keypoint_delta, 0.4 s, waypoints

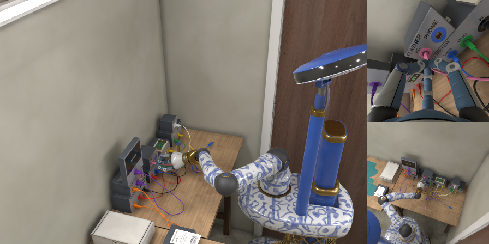R -182 1242 1549, -91 35 23, 35 94 -4, 0, tips 0 -5 144, 5 5 144, -6 4 145. Base. Camera 2189, -2 54 84, 100 4 0

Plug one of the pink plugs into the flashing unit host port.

R498500500491474500511527498t500483503i515507504m487507502 B500500500
